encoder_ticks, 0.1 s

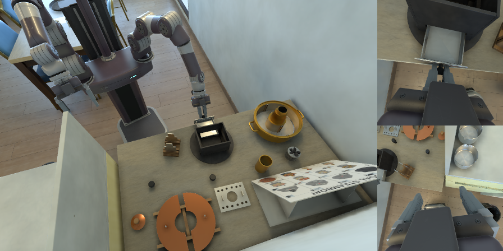R joints 5 -5 1 122 9 32 -16, 437 -202 313, 50 4 -87, 8 -100 0, 94. L joints 21 42 20 93 97 20 -131, 559 299 30, 53 -17 -83, -31 -95 -1, 17. Torso joints 643. Base. Camera 1078 -59 877, -50 25 -83, 52 86 -5
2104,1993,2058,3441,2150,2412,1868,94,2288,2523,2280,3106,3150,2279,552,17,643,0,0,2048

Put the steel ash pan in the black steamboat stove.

2104,1993,2058,3441,2150,2412,1868,94,2264,2571,2230,3075,3096,2267,634,0,643,0,0,2048
